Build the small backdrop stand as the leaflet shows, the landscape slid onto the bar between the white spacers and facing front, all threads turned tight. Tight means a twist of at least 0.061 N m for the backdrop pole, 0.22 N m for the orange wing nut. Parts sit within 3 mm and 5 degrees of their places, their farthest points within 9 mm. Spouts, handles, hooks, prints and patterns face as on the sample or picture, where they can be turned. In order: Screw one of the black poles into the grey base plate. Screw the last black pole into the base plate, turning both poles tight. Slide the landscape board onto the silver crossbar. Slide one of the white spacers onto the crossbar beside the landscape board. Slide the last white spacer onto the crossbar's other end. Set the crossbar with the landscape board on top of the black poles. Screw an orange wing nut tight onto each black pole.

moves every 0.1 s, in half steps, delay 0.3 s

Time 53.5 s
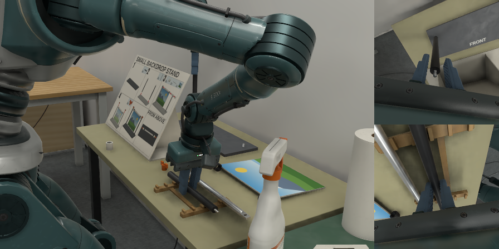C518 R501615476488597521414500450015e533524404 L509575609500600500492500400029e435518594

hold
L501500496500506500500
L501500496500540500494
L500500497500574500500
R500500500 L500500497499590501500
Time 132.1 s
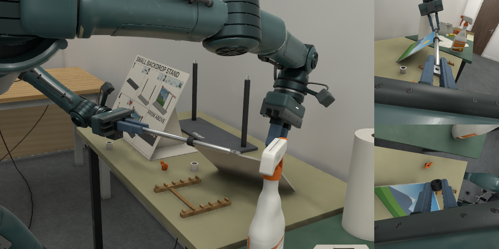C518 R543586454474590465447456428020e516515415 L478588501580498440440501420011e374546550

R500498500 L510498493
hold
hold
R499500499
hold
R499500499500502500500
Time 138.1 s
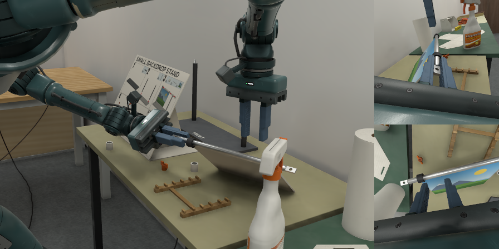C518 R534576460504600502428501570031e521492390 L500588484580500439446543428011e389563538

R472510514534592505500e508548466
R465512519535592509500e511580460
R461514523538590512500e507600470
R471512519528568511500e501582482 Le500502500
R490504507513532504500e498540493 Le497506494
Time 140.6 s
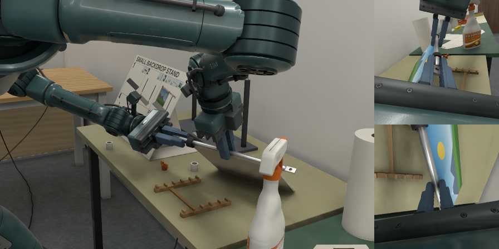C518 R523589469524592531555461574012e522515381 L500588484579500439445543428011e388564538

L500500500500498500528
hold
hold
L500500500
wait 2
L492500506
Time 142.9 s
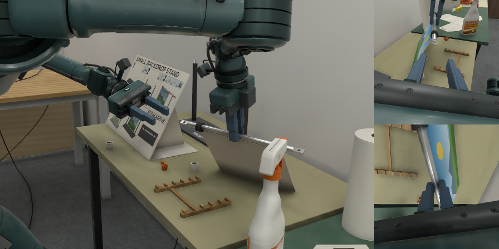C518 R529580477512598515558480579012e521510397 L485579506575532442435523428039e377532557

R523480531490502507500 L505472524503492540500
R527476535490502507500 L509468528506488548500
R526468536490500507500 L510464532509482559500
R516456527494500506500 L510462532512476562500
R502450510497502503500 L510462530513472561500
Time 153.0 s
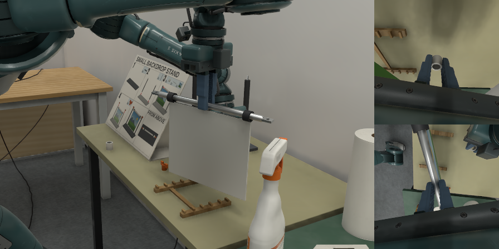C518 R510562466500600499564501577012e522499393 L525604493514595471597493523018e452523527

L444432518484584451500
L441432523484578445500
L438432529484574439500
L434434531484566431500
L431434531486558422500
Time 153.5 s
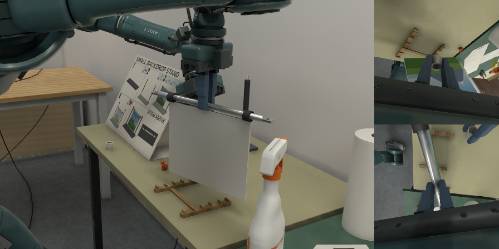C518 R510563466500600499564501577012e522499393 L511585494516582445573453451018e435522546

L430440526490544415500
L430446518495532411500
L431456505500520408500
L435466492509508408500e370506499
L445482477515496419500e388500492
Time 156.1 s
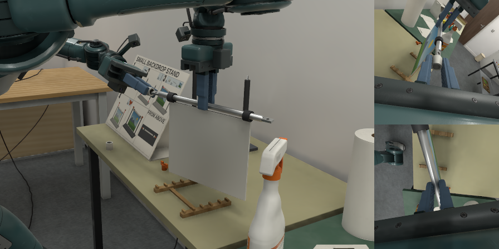C518 R510563466500600499564501577012e522499393 L480562491566527430440462429018e375533557

L507500493
L508500494
L507500493
L507500493
L508500494
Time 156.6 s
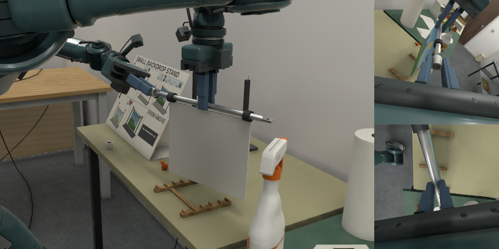C518 R510563466500600499564501577012e522499393 L482562489566527430440462429018e378534557

L508500494
L507500493
L507500493
L508500494
L508500494
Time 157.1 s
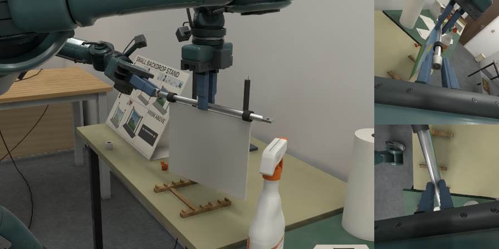C518 R510563466500600499564501577012e522499393 L484562487566527430440462429018e381534557

L507500493
L507500493
L507500493
L507500493
L507500493
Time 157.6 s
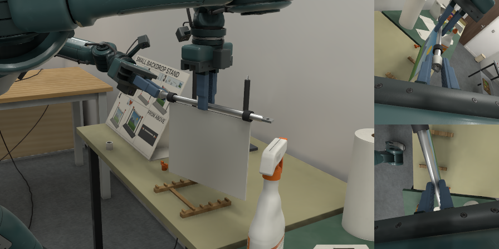C518 R510563466500600499564501577012e522499393 L487562486566527430440462429018e384535557

L507500496
L508500494
L507500493
L506500494
hold
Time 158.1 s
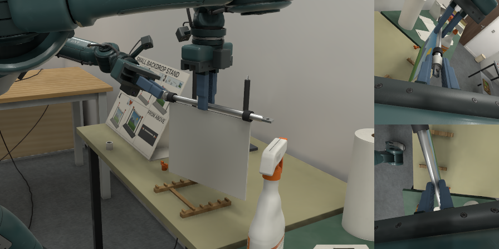C518 R510563466500600499564501577012e522499393 L489563484566527430440462429018e387535557

hold
L500500500500500500515
hold
hold
hold
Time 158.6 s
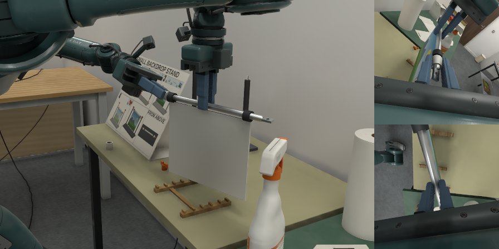C518 R510563466500600499564501577012e522499393 L490563483566527430440462429018e388535557

hold
hold
L473500522
L450500543
L441498552
L446502553503500503504
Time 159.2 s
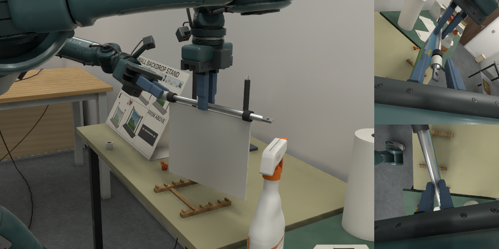C518 R510563466500600499564501577012e522499393 L487563485566527430440462429033e385535557

L458530566516504510500
R500498500500498500500 L473558577531506519500
R500498500501488501500 L483574575540506528500
R500498500503474503500 L487580568546506533500
R500498500501466501500 L481580565549506533500
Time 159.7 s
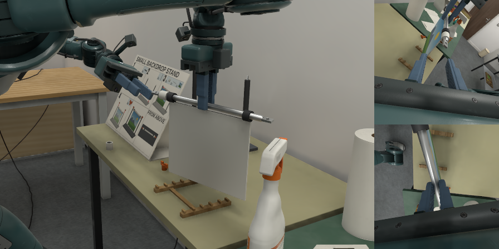C518 R510563466500600499564501577012e522499393 L474569502562541433441467426037e370527557

R500498500501464501500 L471576570550506535500
R499498501501460501500 L458568571549504536500
R500498500500456503500 L449564573547502538500
R499500499500452503500 L439560577546500539500
R499500499501450501500 L432554579543500539500
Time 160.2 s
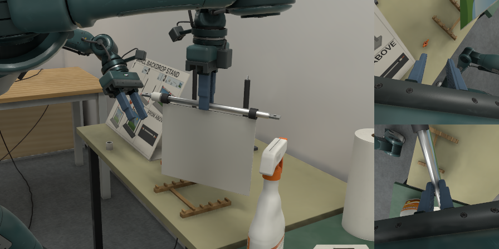C518 R510562466498600500540500592012e522500392 L468588520541579455445482419037e374525559

R500498500500448500500 L422548583543500539500
R500498500500446500500 L422540580539500538500e504494501
R500498500500442500500 L450522552523500525500
R501498499500442500500 L485506516509500508500
R500498500500440500500
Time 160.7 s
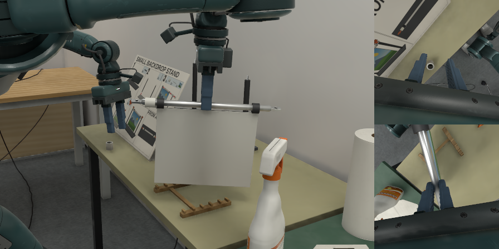C518 R510563466497600499487500599012e522501392 L447604544503600497449499414037e376523560

R500498500500438500500
R500498500500438500500
R500500500500436500500
R500500500500438500500
R500498500500438500500
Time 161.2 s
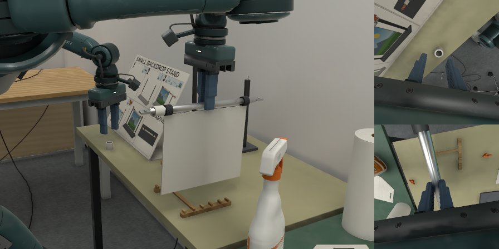C518 R510562466498600498435500576012e522502393 L445605546499600501449500414037e376523560

R500498500500436500500
R499498499500438500500e499492504
R500498500500438500500
R500498500500440500500
R500498500500442500500
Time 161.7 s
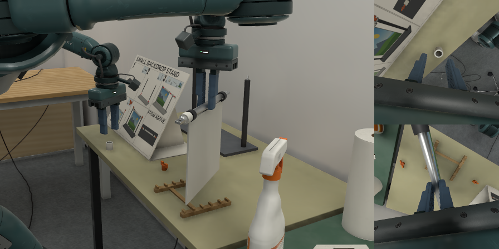C518 R510563466499600497405500531012e522503393 L445605546499600500449500414037e376523560

R500498500500446500500
R500498500500448500500
R500498500500448500500
R500498500501450501500
R500500500501454501500
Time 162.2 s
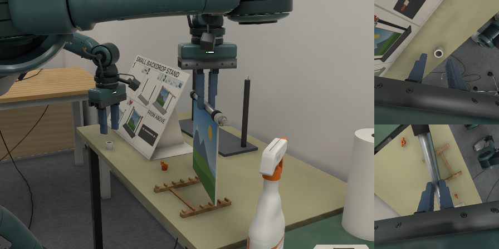C518 R510562466501600497404500471012e522502394 L445605546499600500449500414037e376524560

R500500500501458501500
R500498500501462501500
R500498500501466501500
R500498500501470501500
R500498500501482501500
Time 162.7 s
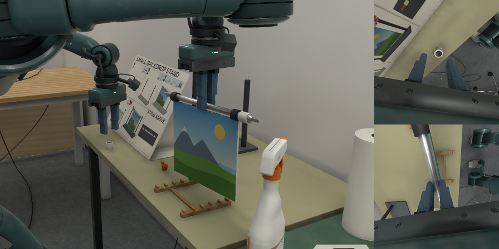C518 R510563466501600499426500433012e522503393 L445605546499600500449500414037e376524560

hold
hold
L497528497
L494556494
L494558497
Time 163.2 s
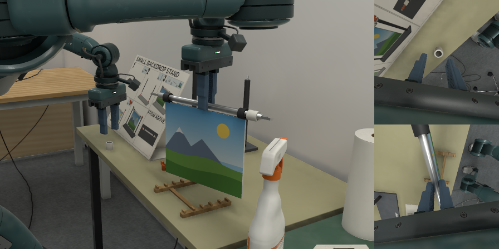C518 R510562466500600500436500423012e522504392 L445605546499600500449500414037e376524560

L497544500
L500526500
L500512500
hold
L500500500
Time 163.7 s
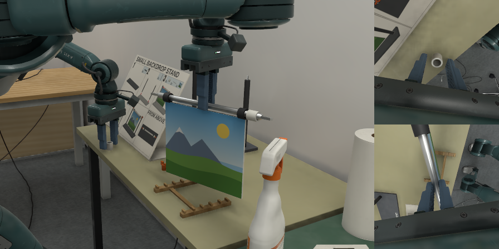C518 R510562466500600500436500423012e522504392 L444617546499600500448500414037e379528559

L500498500500500500462
hold
L500500500
hold
hold
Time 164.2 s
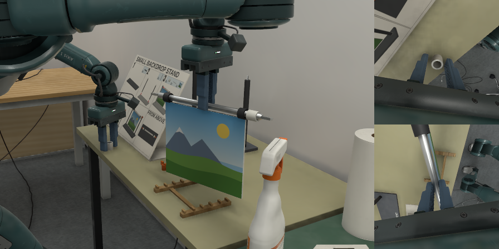C518 R510562466500600500436500423012e522504392 L444618546499600500448500414029e379529559

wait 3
L510468493496502496500
L520438483489506489500
L538448464478510476500
L554476441468514464500
L559482431463514458500
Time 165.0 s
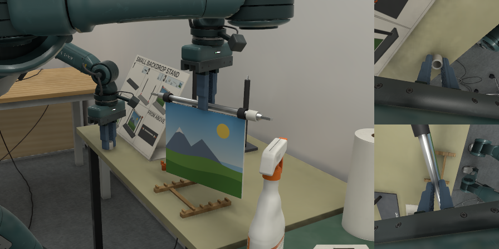C518 R510563466500600500436500423012e522504392 L446613544502600498447499415018e377526559

L553474429461514457500e486498497
L546464427463512455500e486496497
L542456429461508457500
L539446429463506458500
L536436429464504457500
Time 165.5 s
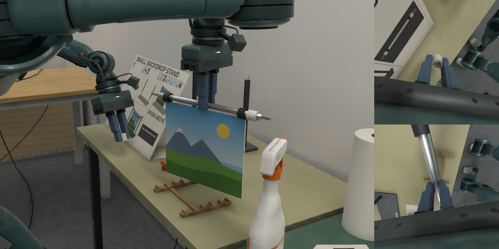C518 R510562466500600500436500423012e522503392 L458605529530590469437494423018e374526559

L533428432463502455500
L530424435463500455500
L527418437464498457500
L526410442464494457500
L525406452465492455500
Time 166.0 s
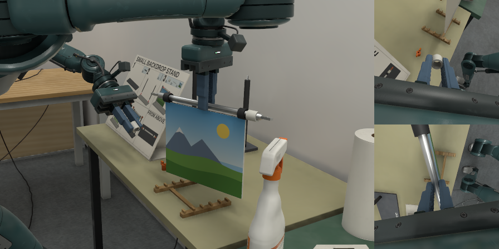C518 R510562466500600500436500423012e522503392 L469590510558555440431495428018e370528557

L521412462470492457500
L511444480481494473500
hold
hold
hold
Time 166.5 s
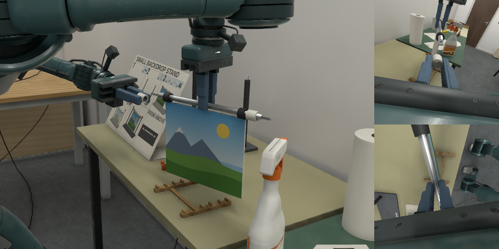C518 R510562466500600500436500423012e522503392 L476565495575505434434500425018e364543549

hold
L507500493501502501500
L513500490503502503500
L510500493
hold
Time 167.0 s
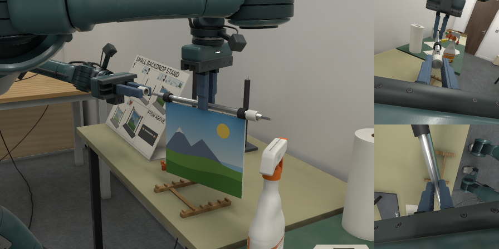C518 R510562466500600500436500423012e522503392 L477563495576501435435500424018e364545548

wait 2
L501498499
L504496496
L506498494
L507500493
L507500493
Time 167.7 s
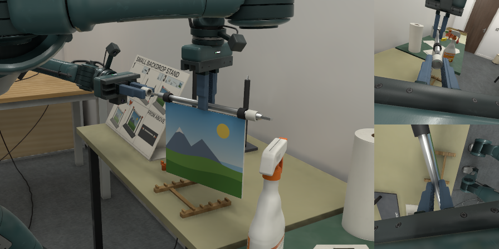C518 R510562466500600500436500423012e522503392 L479563493575502434434500425018e366545549

L507500493
L508500494
L508500494
L508500491
L508500491
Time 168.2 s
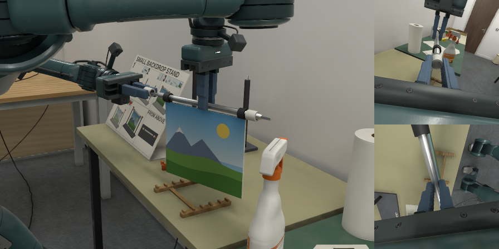C518 R510562466500600500436500423012e522503392 L480563491575502434434500425018e369546549

L507500493
L507500493
L508500494
L508500494
L507500493
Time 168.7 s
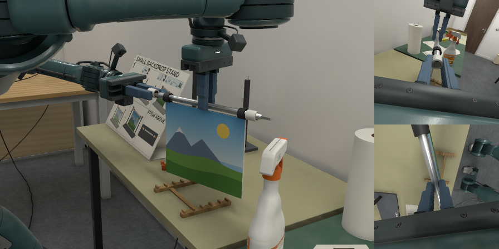C518 R510562466500600500436500423012e522503392 L483563489575502434434500425018e372548549

L507500493
L508500494
L508500494
L507500493
L508500491
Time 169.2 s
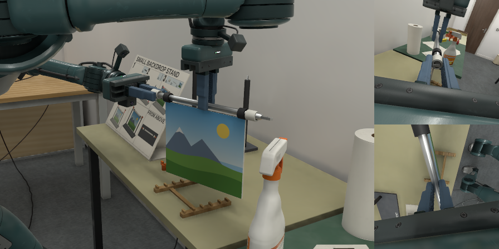C518 R510562466500600500436500423012e522503392 L485563487575502434434500425018e374549548

L508500491
L507500493
L508500494
L508500494
L506500494
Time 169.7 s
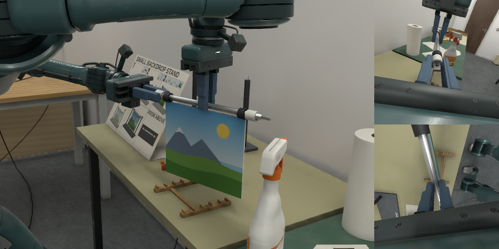C518 R510562466500600500436500423012e522503392 L488563485575502434434500425018e377550548

hold
hold
hold
L497500503
L496500504
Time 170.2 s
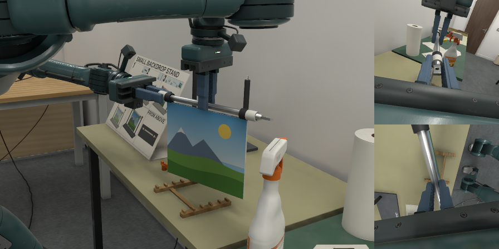C518 R510562466500600500436500423012e522503392 L489563484575502434434500425018e379551548

hold
L497500500500500500516
L500500500
hold
hold
hold
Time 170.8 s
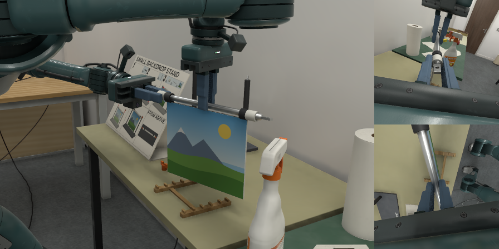C518 R510562466500600500436500423012e522503392 L488563484575502434434500425021e378550548

hold
L500500500500500500482
hold
hold
hold
L501500499
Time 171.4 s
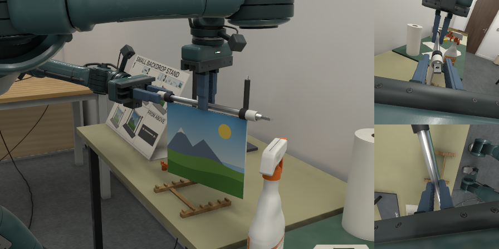C518 R510562466500600500436500423012e522503392 L489563484575503434434500425020e378550548

L506500494
L507500493500500500496
hold
hold
L499498501
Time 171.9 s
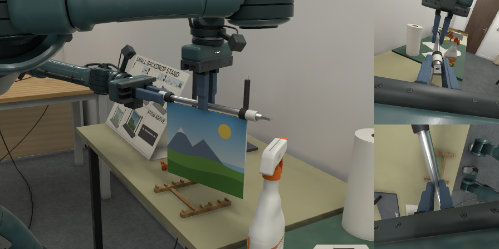C518 R510562466500600500436500423012e522503392 L489563483575502434434500425019e379551548

hold
L499500501
L499500501500500500515
hold
hold
hold
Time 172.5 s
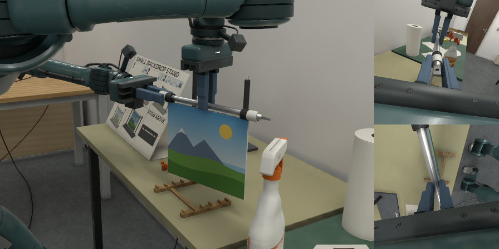C518 R510562466500600500436500423012e522503392 L489563483575503434434500425019e379551548

hold
hold
L476500519
L454500539
L445498547
L450496549501502501540
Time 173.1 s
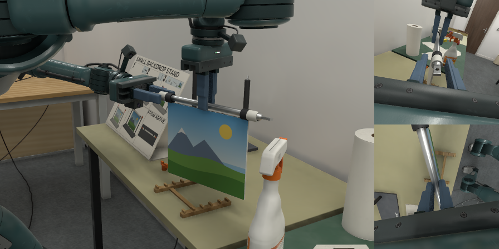C518 R510563466500600500436500423012e522503392 L489563484575502434434500425034e379551548

R501494499 L471486561509504508540
R503490497 L498474571517508514540
R506488497501500499500 L532468567524512518537
R507490498 L557466559529512522500e563472527
R511490500503502497500 L573466557533514524500e585496519
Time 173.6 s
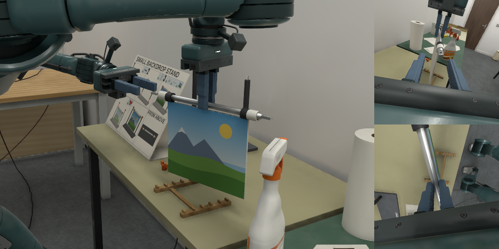C518 R511561466500600500436500423012e522503392 L478560501573512432432501427052e366536553

R516492504506504494500 L580468561536516529500e611492516
R520494508507506493500 L581468563539518532500e630472512
R521496510506510494500 L583470561540518531500
R523500514506514494500 L584472554539520529500
R524500518506514494500 L584474546536520529500
